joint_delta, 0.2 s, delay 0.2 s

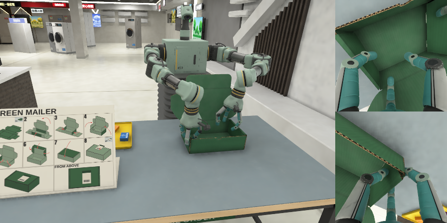R joints 87 9 -103 39 -105 104 -94, 622 -116 60, -17 7 -98, 0 -100 -7, 36, tips 0 -16 150, 22 18 149, -29 17 147. L joints 88 24 -95 76 -106 90 -57, 567 77 96, -7 -24 -97, 16 -96 22, 76, tips 0 42 146, 38 -22 147, -45 -27 148. Torso joints 325. Base. Camera 1437 -387 553, -90 18 -39, 19 98 2

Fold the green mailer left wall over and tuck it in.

R498500499500500499499485t500509496i491489497m501500500 L494482546437539545788492t500500500i499500500m508506499 B500500500
